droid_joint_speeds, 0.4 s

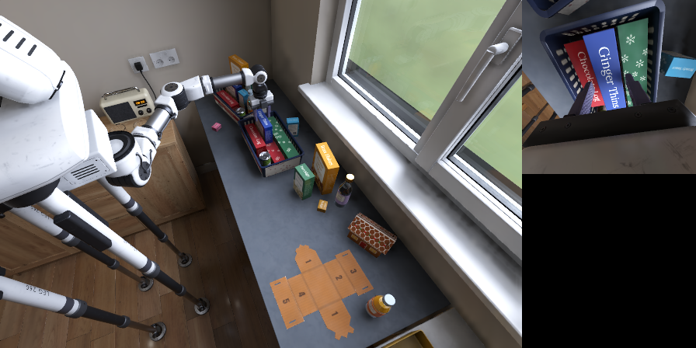R joints -53 94 93 66 84 88 86, 844 222 158, 1 -1 -100, 99 -14 1, 56. Torso joints 640. Base. Camera 394 -641 921, 27 56 -78, 87 -50 -6

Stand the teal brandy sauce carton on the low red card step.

[-0.07, 0.16, -0.06, -0.02, -0.13, 0.13, -1.02, 0.40, 0.000, 0.000, 0.000, 0.000]
